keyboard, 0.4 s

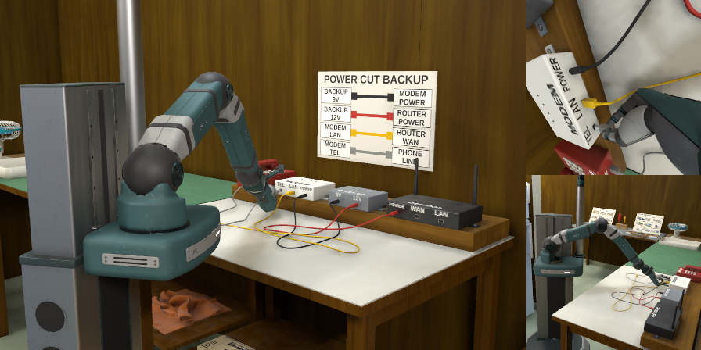R 32 392 1894, 22 -5 97, 13 99 2, 0, tips 15 37 125, 17 58 126, 7 45 63. Base. Camera 453, 0 17 99, 100 1 0

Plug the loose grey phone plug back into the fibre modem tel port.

> d4 w3
